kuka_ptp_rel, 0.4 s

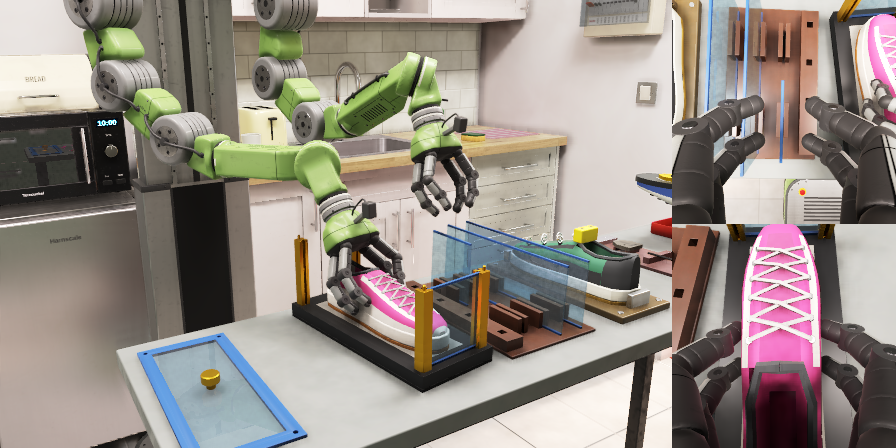R joints -33 12 30 48 0 -66 138, 641 85 67, 61 9 -79, 14 -99 -1, 58, tips 19 -39 146, 18 35 146, -18 39 146, -18 -43 147. L joints 13 -13 56 73 42 -108 114, 584 281 184, 47 -2 -88, 1 -100 3, 34, tips 19 25 147, 18 -25 147, -18 -25 146, -18 25 146. Torso joints 828. Base. Camera 1422 -411 448, -85 46 -27, 48 88 -2

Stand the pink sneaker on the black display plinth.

R: PTP_REL {A1 0.04, A2 -0.26, A3 0.22, A4 0.23, A5 0.14, A6 -0.20, A7 -0.05}
R: GRIP(61.2)
R: SET_thumb({thumb_x 0.1, thumb_y -14.9, thumb_z 2.0})
R: SET_index({index_x 0.0, index_y 22.8, index_z 4.6})
R: SET_middle({middle_x 0.0, middle_y 21.2, middle_z 3.5})
R: SET_ring({ring_x 0.0, ring_y -25.4, ring_z 4.1})
L: PTP_REL {A1 -0.07, A2 -0.18, A3 -2.90, A4 -0.30, A5 -2.26, A6 4.66, A7 -2.59}
L: GRIP(18.4)
L: SET_thumb({thumb_x 0.0, thumb_y -7.1, thumb_z 0.0})
L: SET_index({index_x 0.0, index_y 6.6, index_z 0.0})
L: SET_middle({middle_x 0.0, middle_y 5.4, middle_z 0.0})
L: SET_ring({ring_x 0.0, ring_y -5.9, ring_z 0.0})
